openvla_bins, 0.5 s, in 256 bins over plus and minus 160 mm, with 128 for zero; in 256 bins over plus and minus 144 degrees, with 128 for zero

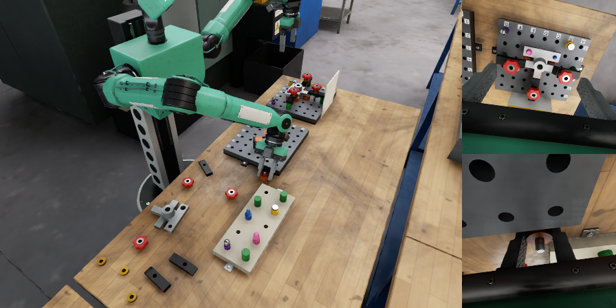R 128 78 1104, -21 94 27, 88 30 -37, 33. L 253 -492 1320, 3 74 67, 51 -59 62, 110. Base. Camera 824, -4 -74 -67

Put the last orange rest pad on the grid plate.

117 99 104 139 140 128 53 128 128 128 128 128 128 255 128 128 128
